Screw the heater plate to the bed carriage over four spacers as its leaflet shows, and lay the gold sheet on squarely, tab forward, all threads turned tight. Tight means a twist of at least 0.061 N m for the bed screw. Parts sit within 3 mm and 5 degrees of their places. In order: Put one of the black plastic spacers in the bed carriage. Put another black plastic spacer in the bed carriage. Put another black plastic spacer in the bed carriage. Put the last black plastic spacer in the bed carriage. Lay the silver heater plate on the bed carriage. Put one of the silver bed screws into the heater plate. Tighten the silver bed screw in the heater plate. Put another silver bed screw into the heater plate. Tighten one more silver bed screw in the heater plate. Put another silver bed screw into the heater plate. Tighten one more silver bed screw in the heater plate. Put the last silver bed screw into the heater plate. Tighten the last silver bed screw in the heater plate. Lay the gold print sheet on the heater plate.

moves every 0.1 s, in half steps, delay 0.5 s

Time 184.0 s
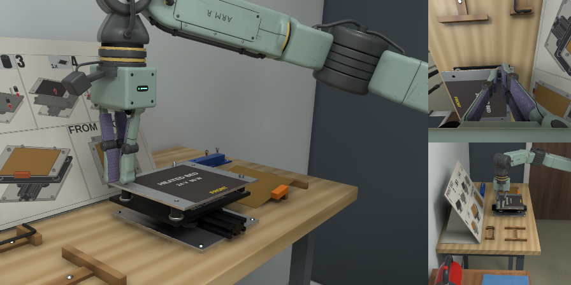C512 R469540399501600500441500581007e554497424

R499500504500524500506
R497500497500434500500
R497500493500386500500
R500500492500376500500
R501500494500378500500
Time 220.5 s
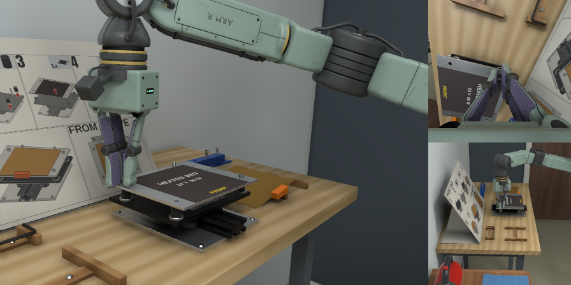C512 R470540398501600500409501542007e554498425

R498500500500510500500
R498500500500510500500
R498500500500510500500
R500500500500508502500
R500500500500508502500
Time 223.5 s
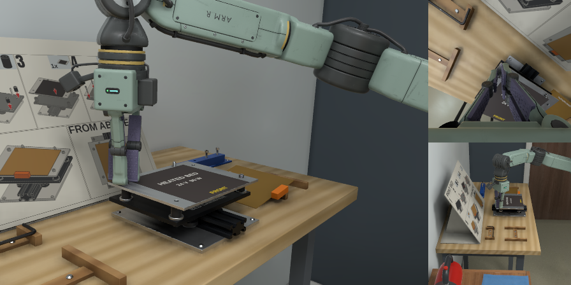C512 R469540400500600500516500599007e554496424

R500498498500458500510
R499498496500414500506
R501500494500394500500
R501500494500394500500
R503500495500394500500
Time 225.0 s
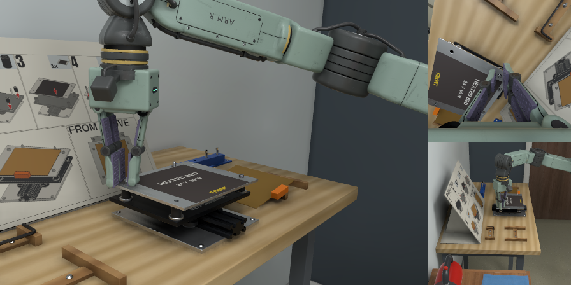C512 R470540398500600500400500497013e554499426

R500500500500504500487
R498500500500526500500
R496500499500552500500
R496500501500564500500
R496500501500566500500
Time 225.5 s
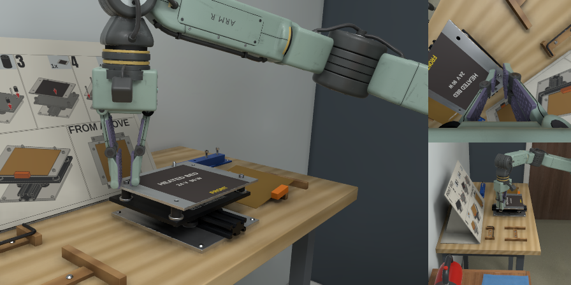C512 R470540398500600500401500486013e554499426

R496500501500564500500
R496500501500564502500
R496500501500566502500
R497500503500566500500
R500500500500488500500
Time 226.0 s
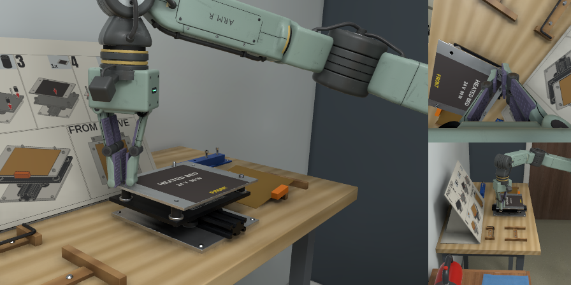C512 R470540398500600500404500529007e554498425

hold
hold
hold
hold
R500500502500512500500
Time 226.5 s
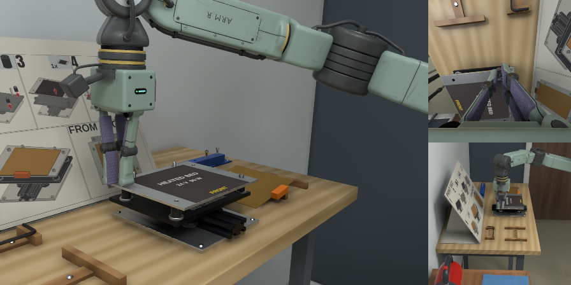C512 R469540398500600500423500563007e554498424

R500500502500524500500
R500500502500528500500
R500500500500498500500
hold
hold
hold
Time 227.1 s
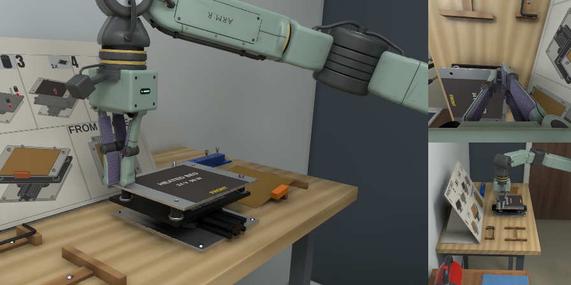C512 R469540398500600500421500561007e554498425

hold
R500500500500500500510
R500500500500500500508
hold
hold
hold
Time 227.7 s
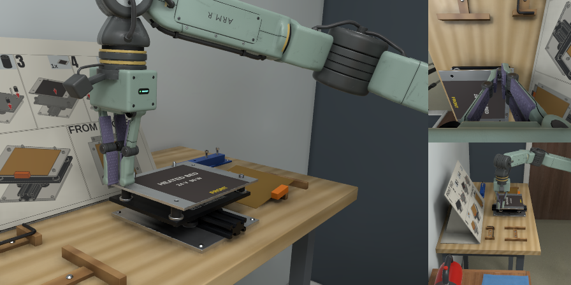C512 R469540398500600500422500562007e554498425

hold
R502480509500496500500
R507464524500490500500
R517470553500478500500
R527486582500466500500
R532496599500458500500
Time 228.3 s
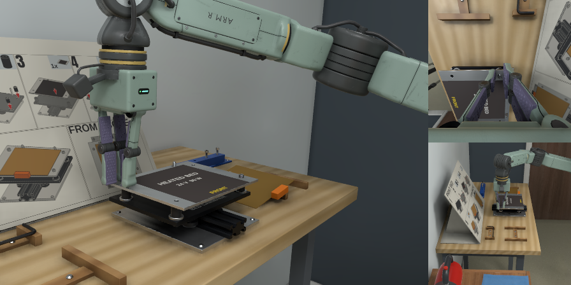C512 R469540398500600500422500562015e554498425

R532498601500458500504
R530498597500458498500
R532500599500458498500
R532502597500458500500
R532502599500458500500
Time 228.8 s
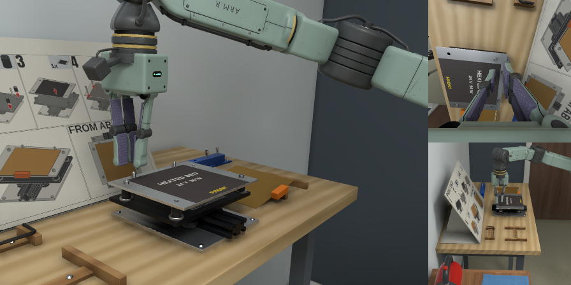C512 R473535411499600500411500546015e560495434

R530504597502458498500
R530508597502458498500
R532510599500458498500
R532510599500460500500
R531512595500460500500
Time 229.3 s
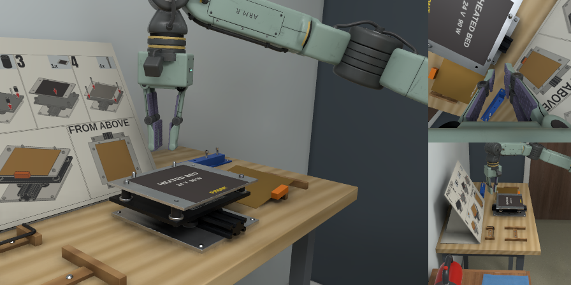C512 R482535440499600499400500505019e570497446

R530512597502458500500
R531514595502458500500
R529514586502462500500
R520518561500474500500
R509520535500486498500
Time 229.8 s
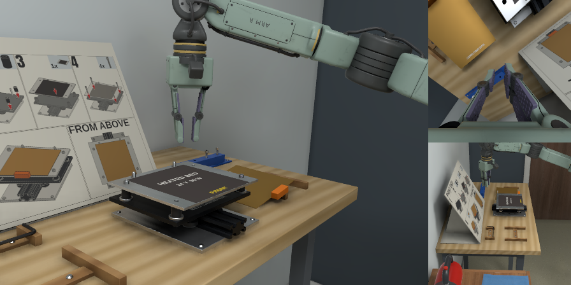C512 R490537464500600499404500471019e577499453

R503516515502494498500
hold
hold
hold
hold
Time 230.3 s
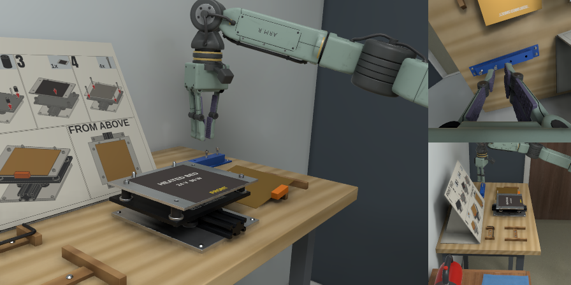C512 R497541485500600499418499443019e579501455

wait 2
R500510498500500500496
R501522496
R502528498
R500524498
R500512500
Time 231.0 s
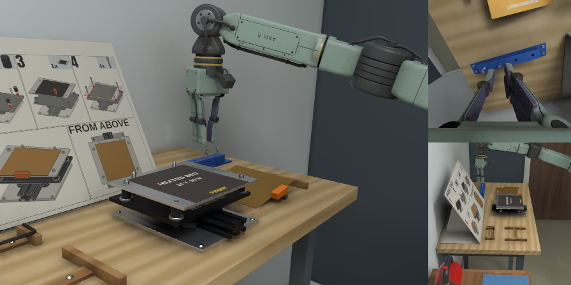C512 R497543486500600500419500442019e579502455

R500504500
hold
R500500500500500500493
hold
hold
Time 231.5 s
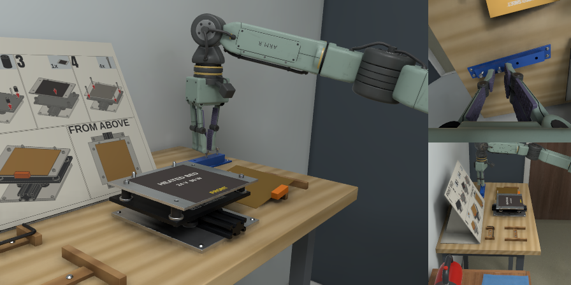C512 R497548485500600500419500442018e581504457

hold
hold
R500500500500500500497
hold
hold
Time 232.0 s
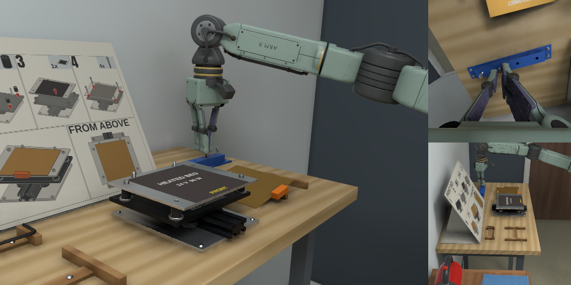C512 R497548485500600500419500442008e581504457

R500478500
R500454498
R499440487500496502500
R498442471500492500500
R493458437500486500500
R490474404500480500500
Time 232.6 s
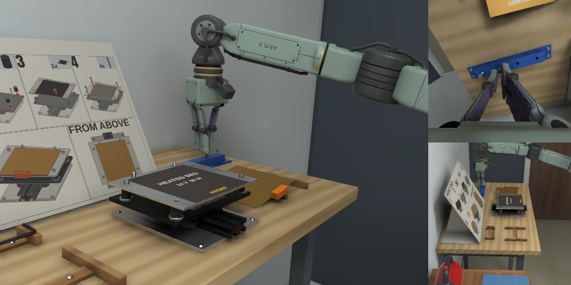C512 R497547485501600500419500442007e581504457

R491482392500478500500
R491484390500476498500
R491486390498476498500
R491486390498476500500
R491488392498476500500
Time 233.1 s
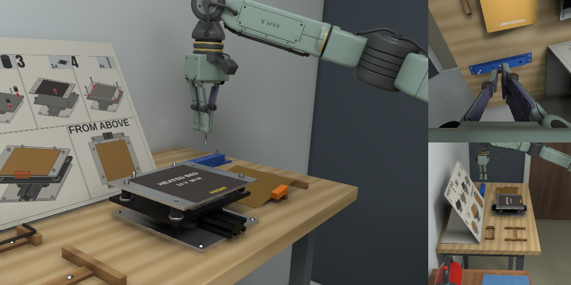C512 R496534473500600500425500434007e581497455

R489488387498476500500
R489492389498476500500
R491494388498476500500
R491496390498476500500
R489498387498476500500
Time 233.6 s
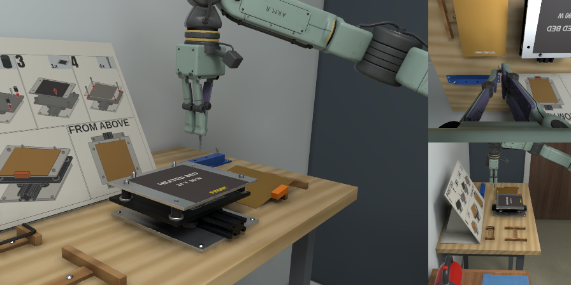C512 R494530443500600501441500419007e580495453

R491500390500476500500
R491500390500476500500
R491500392498476500500
R491502400498478500500
R493512427500484500500
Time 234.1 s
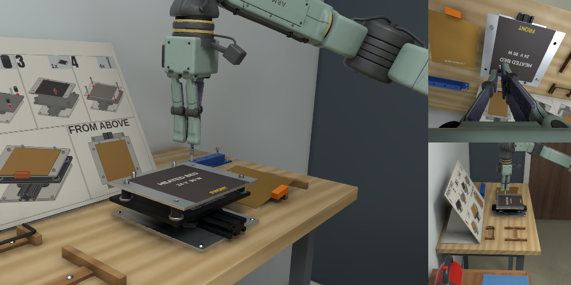C512 R491528414500600500461500408007e571493446

R496518454500490500500
R498514481
hold
R500500500
hold
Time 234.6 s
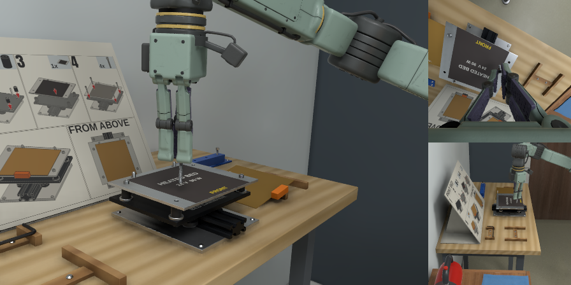C512 R489529387500600501480501402007e562493434

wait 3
R500502500
R500506502
R500510502
R500510500
R500510500
R500510500
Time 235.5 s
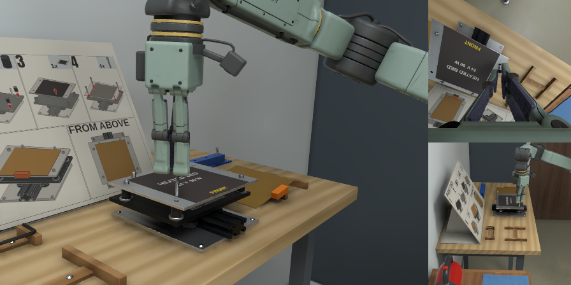C512 R489531385500600500481500402007e561494433

R500510500
R500510500
R500510500
R500510500
R500512500
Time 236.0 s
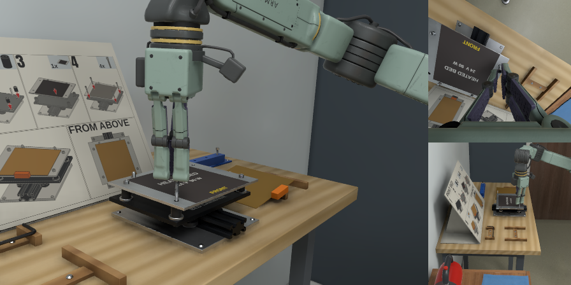C512 R489533385500600500481500402007e561495434

R500512500
R500512500
R500510500
R500510500
R500510500
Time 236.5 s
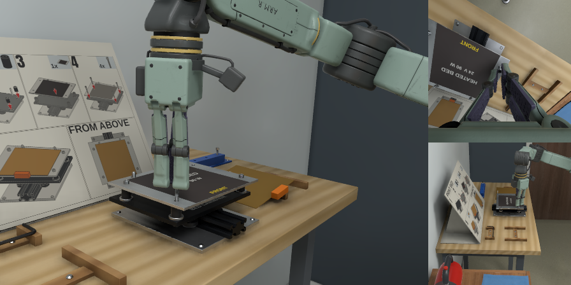C512 R489536385500600500481500402007e561496435

R500508500
R500500500
hold
hold
hold
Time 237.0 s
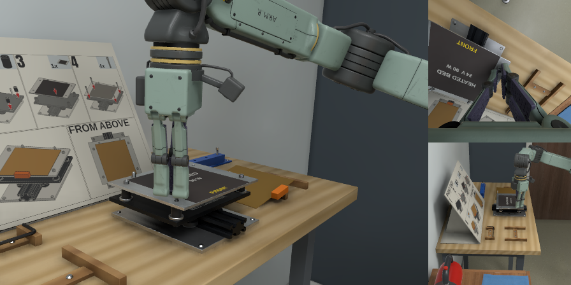C512 R489539385500600500481500402007e561498435

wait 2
R501500504500550500500
R501502506500598502500
R503502507500620502500
R503502507500622500500
R505502505500622500500
R505502505500622500500
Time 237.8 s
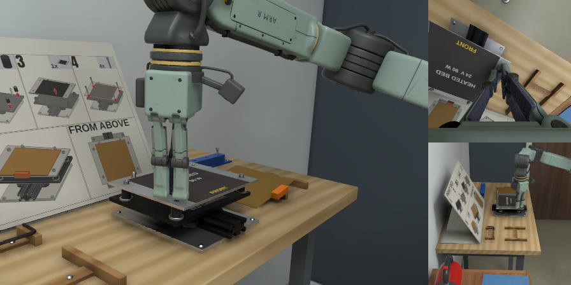C512 R489539385500600500469500405007e561497436

R505502503500622500500
R506502501500624500500
R506502501500624500500
R506502499500620500500e504492501
R504502499500624500500
